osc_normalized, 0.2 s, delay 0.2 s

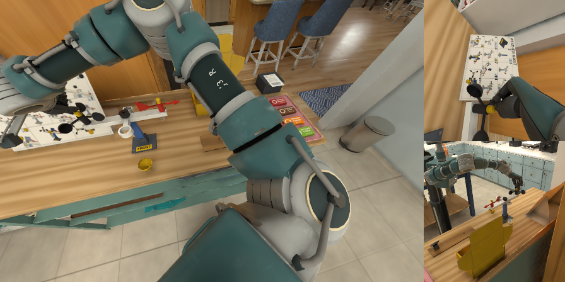R 669 41 222, 28 -44 -85, 89 46 6, 0, tips 6 53 119, 18 46 124, 6 47 67, -10 42 58, -22 41 53. Base. Head -44 56. Camera 106 -50 559, 40 -39 -83, -69 -73 0

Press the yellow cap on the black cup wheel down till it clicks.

[-0.004, 0.012, 0.154, 0.000, 0.000, 0.000, 1.00, 0.000, 0.000, 0.000, 0.000, 0.000, 0.000, 0.000, 0.000, 0.000, 0.000, 0.000, 0.000, 0.000, 0.000, 0.000, 0.000, 0.000, 0.000, 0.000, 0.000]
